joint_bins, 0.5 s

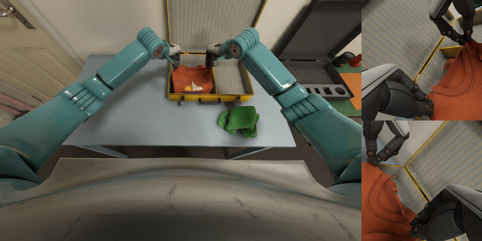R joints 56 26 -47 87 36 -64 20, 620 -133 121, 10 4 -99, 92 37 11, 0, tips 15 39 125, 21 50 126, 4 51 126. L joints 61 15 -55 80 32 -62 26, 620 31 120, 11 -5 -99, -89 43 -12, 0, tips 15 -41 126, 22 -47 125, 4 -50 127. Torso joints 303. Base. Head 1 66. Camera 129 1 554, 41 0 -91, 1 -100 0

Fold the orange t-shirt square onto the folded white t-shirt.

135 117 128 94 132 147 112 0 128 128 128 128 128 128 128 128 128 132 120 129 97 130 154 114 1 128 128 128 128 128 128 128 128 128 128 128 128 128 128 128
